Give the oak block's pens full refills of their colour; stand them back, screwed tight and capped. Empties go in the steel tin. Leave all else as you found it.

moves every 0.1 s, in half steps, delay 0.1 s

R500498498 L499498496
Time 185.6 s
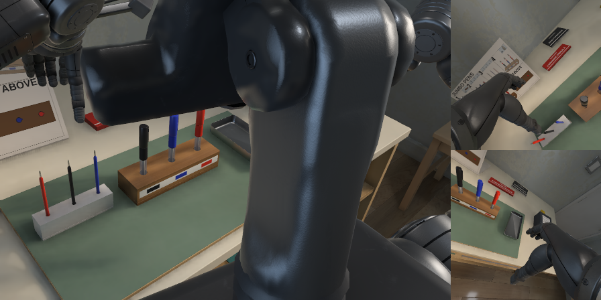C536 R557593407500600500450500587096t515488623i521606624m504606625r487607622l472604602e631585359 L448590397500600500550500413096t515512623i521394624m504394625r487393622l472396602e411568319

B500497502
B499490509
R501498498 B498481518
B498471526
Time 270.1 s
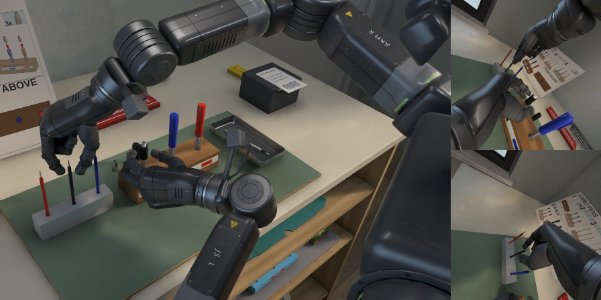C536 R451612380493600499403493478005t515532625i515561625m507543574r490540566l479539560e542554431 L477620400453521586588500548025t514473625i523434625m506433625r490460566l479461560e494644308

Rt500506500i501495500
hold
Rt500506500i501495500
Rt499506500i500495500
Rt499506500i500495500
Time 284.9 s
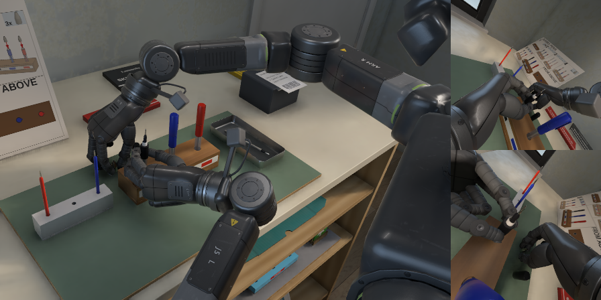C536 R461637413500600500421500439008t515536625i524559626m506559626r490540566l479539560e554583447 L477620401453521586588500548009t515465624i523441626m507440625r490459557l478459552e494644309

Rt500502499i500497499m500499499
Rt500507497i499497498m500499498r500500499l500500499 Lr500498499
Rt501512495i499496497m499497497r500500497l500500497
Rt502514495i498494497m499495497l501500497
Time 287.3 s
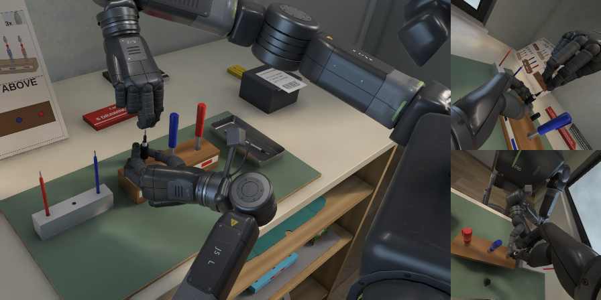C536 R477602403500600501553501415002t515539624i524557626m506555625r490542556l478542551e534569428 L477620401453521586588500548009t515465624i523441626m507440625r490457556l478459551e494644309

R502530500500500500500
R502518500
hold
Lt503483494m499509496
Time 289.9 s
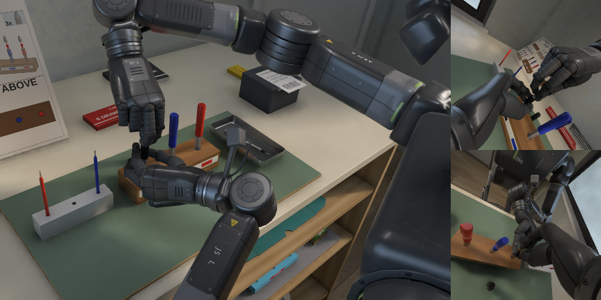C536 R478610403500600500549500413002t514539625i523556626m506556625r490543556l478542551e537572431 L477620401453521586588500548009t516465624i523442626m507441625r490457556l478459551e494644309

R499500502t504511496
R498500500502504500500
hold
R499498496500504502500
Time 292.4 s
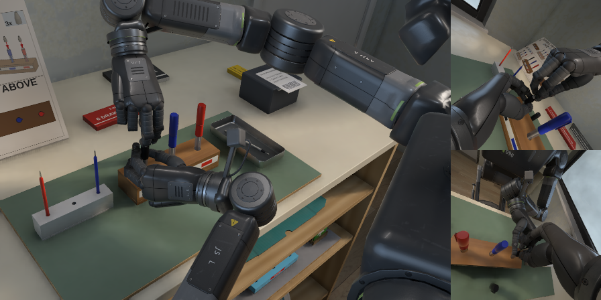C536 R478610403500600500538500408002t515538624i524555625m506556626r490543556l478541551e539573434 L477620401453521586588500548009t515465624i524442625m507441625r490457556l478459551e494644309

R499500502500504502500
R498498500
R498498499502504500500m500495498
R497498497502504500500
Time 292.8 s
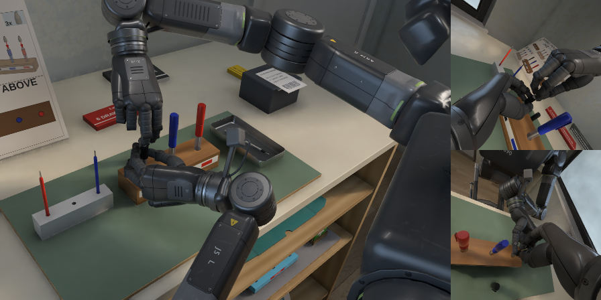C536 R477610404500600500536500407002t515539624i524555625m506557625r490543556l478541551e540573434 L477620401453521586588500548009t516465624i524442625m506441625r490457556l478459551e494644309

R499500494500504500500
R502500493
R504498493500504500500
R505498495
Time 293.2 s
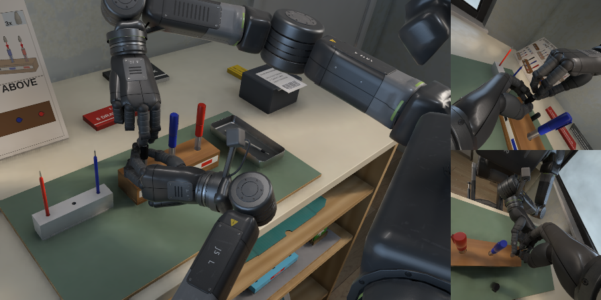C536 R477610403500600500534500406002t515539624i524555625m506557625r490543556l478541551e539573434 L477620401453521586588500548009t516465624i524442625m506441625r490457556l478459551e494644309

R505500497500504500500
R506498499t501507498i499496499m500497499
R504498501500504500500
R505498503t501508498
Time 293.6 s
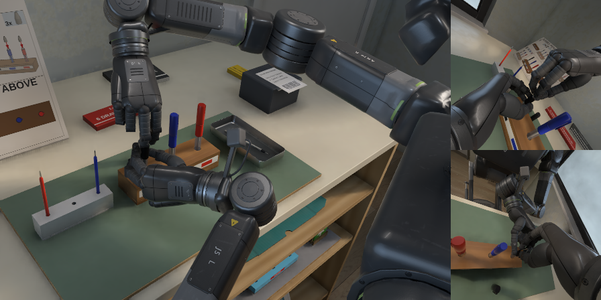C536 R478610403500600500531500405002t515538624i523554625m506557625r490543556l478541551e541573436 L478620401453521586588500548009t516465624i524442625m506441625r490457556l478459551e494644309

R503500503500504502500t501509497i499495498m500495498
R501500504t501510497
R499500502500504500500t502511497i499494498m500494497
R498500500m500493497
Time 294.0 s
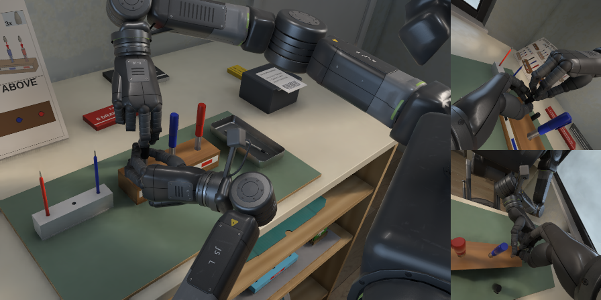C536 R478611403499600500529501404002t515539624i524554625m506557626r490543556l478541551e541574436 L478620401453521586588500548009t516466624i524442625m506441625r490457556l478459551e494644309

R500500498500504500500t501510497
R501500498502504500500
R503500497502504500500t501508497i498496498m500494497
Rt500506498m500495498
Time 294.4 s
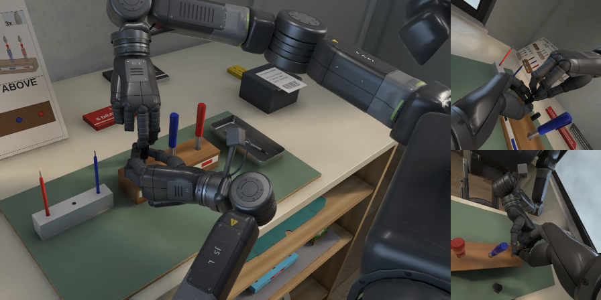C536 R477611403500600500526500404001t515539624i524554625m506557625r490543556l478541551e541574436 L477620401453521586588500548009t516466624i524442625m506441625r490457556l478459551e494644309

R504500499500502500500t501508497
Rt501508497i499497499m500496498
R502498500t501509497m500495498
Rt501510497i499496499
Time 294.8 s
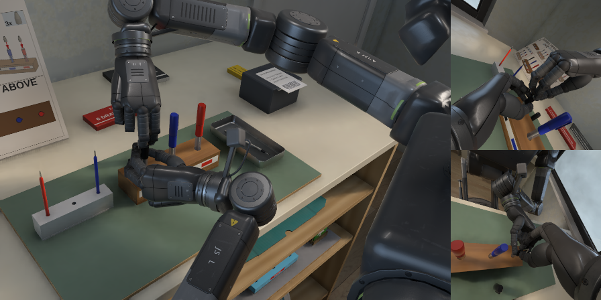C536 R477611403500600501525501403002t515538624i523554625m506557625r490543556l478541551e542574437 L477620401453521586588500548009t516466624i524442625m506441625r490457556l478459551e494644309

Rt501511496i499495498m500493497
R502500500500510500500
R501500498500528500500t501510497m500494498
R502498500500548502500
R504498499500566502500
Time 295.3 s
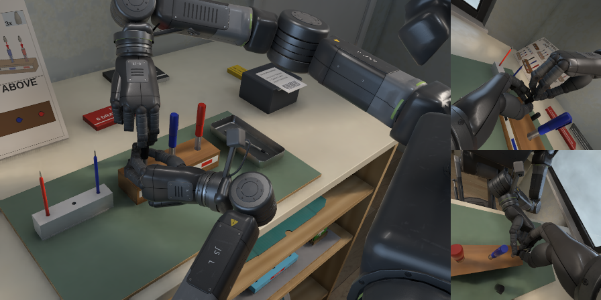C536 R477611403500600501517501401002t515539624i523554625m506557625r490543556l478541551e544574439 L477620401453521586588500548009t516466624i524442625m506441625r490457556l478459551e494644309

R504500499500580502500
R503500497500592500500
R503500497500598500500
R502500500500602502500
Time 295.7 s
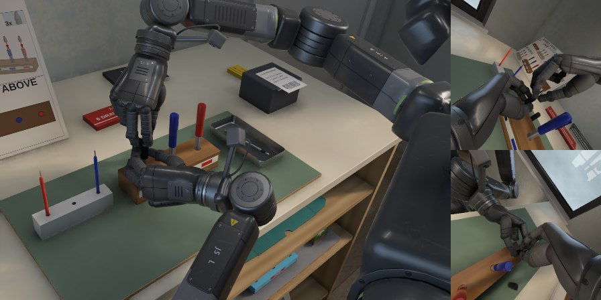C536 R478611403500600501465501406002t515539624i523554625m506557625r490543556l478541551e556574448 L477620401453521586588500548009t516466624i524442625m506441625r490457556l478459551e494644309

R502500500500602502500
R501498498499600502500
R501500498499600502500m500492496
R501500498500602502500
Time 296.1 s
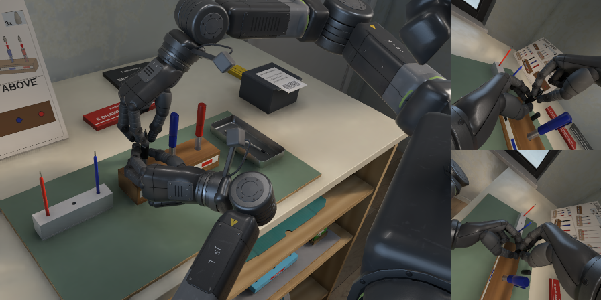C536 R478611403501600500409501459002t515539624i523554625m506557626r490543556l478541551e567565452 L477620401453521586588500548009t516466624i524442625m506441625r490457556l478459551e494644309

R501500498502602501500
R501498498500602502500m500494497
R500498498500602502500
R500500498500602500500
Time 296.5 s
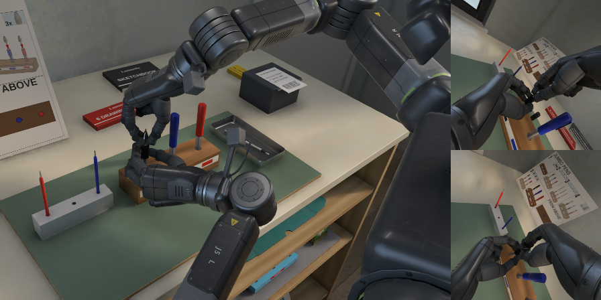C536 R478611402500600500404500529002t515539624i524555625m507557625r490543556l478541551e560557447 L478620401453521586588500548009t516466624i524442625m506442625r490457556l478459551e494644309

R500500500500602500500
R502500500500602500500
R502500500502600500500
R502500500502602500500 Lt501482494i499508497
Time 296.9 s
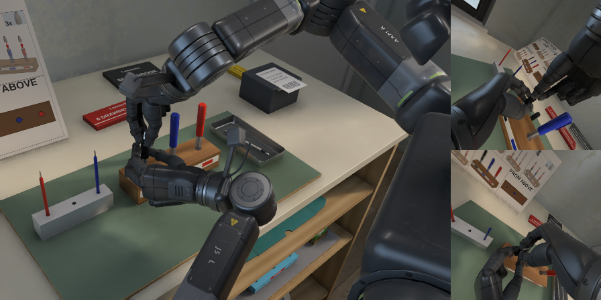C536 R478611402499600500439500580002t515538624i524555625m507557625r490543556l478541551e549555438 L478620401453521586588500548009t516466624i524442625m506442625r490457556l478459551e494644309

R502500500502602500500
R504500499500602500500
R504500499500602500500
R504502501500602500500
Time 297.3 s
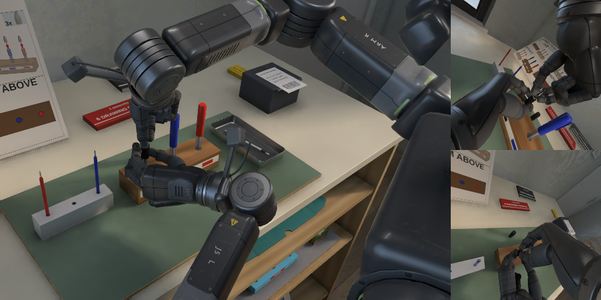C536 R477611402499600501506499600002t515538625i523554625m507556625r490543556l478541551e537557426 L478620401453521586588500548009t516466624i525442625m506442625r490457556l478459551e494644309

R502500501500582500500t500512496i499497499
R502498500498546500500
hold
R504500501
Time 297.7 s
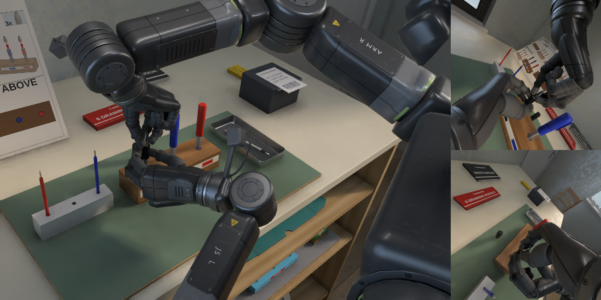C536 R477611402500600501557499582002t515538625i523554625m507556625r490543556l478541551e531554416 L478620401453521586588500548009t516467625i525443625m506442625r490457556l478459551e494644309

hold
Re500492498
R502498500500500500500e500500498
Re500504502
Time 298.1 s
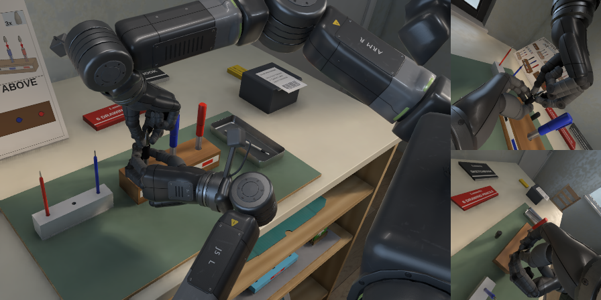C536 R477611402499600501558500581002t515537625i523554625m507556625r490543556l478541551e531554415 L478620401453521586588500548009t516467625i525443625m506442625r490457556l478459551e494644309

hold
hold
hold
Rt501509497i500498499m499496498
Rt500503500i500499500m500499500e501492498
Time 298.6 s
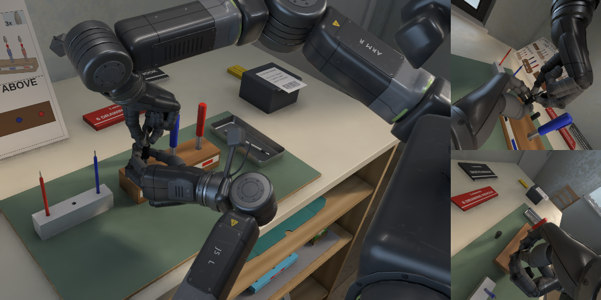C536 R477611402499600502559499581002t515538625i523554625m507556625r490543556l478541551e531554415 L478620401453521586588500548009t516467625i525443625m506442625r490457556l478459551e494645309

R504486499498498499500t500499500i500501500m500501500
R504472499496498499500t500499500i500502500m501502500e503474489
R504466499496500499500t500499499i500503500m500502500e508472490 L500500498500500500500t502480493i498506498m500506497
R502466500496492501500t500499499i500503500m500503500e509464487
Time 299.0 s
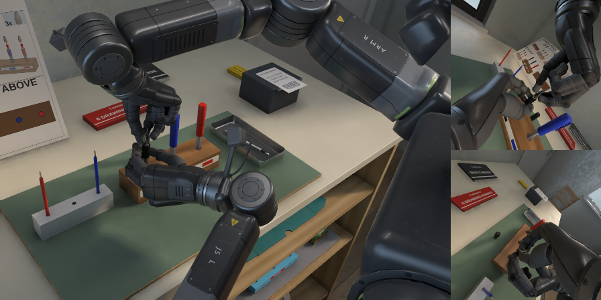C536 R478608402500600500559500581006t515535625i524555625m507558625r490543556l478541551e532551414 L478620401453521586588500548009t516466625i525443625m506442625r490457556l478459551e494644309

R500478498491452504500t500494499i500506500m500506500r500499502l500499501e534452512 L500500498
R501484498481410507500t500495500i500506500m500504500r500497503l500499503e557450546 Lt501482493i498508497
R504490499475384506500r500498506l500499503e569472578
R506494499474380502500r500500504l501499506e569498588
